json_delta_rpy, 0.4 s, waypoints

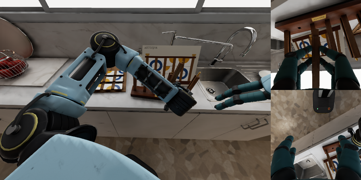R 380 -159 1242, 0 0 -100, 0 100 0, 112, tips 19 -66 131, 19 66 131, -19 66 131, -19 -66 131. L 512 59 1101, 80 26 -54, -20 97 16, 13, tips 18 14 130, 19 -15 131, -19 -13 130, -19 13 130. Base. Head 32 49. Camera 121 40 1468, 56 35 -75, 52 -85 0

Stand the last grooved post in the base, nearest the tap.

{"right": {"position": {"x": 0.0, "y": -0.2, "z": 0.0}, "rotation": {"roll": 0.1, "pitch": 0.0, "yaw": 0.0}, "index": {"index_x": 0.0, "index_y": -0.1, "index_z": 0.0}, "middle": {"middle_x": 0.0, "middle_y": -0.1, "middle_z": 0.0}}, "left": {"position": {"x": 80.6, "y": -49.6, "z": -61.1}, "rotation": {"roll": -3.8, "pitch": -19.2, "yaw": 8.1}, "grip": 0.00, "thumb": {"thumb_x": 0.0, "thumb_y": -27.1, "thumb_z": -15.0}, "index": {"index_x": 0.0, "index_y": 42.0, "index_z": -30.9}, "middle": {"middle_x": 0.0, "middle_y": 37.8, "middle_z": -27.3}, "ring": {"ring_x": 0.0, "ring_y": -36.1, "ring_z": -24.3}}, "base": {"forward": 0.0, "left": 0.1, "turn_left": 0.0}}
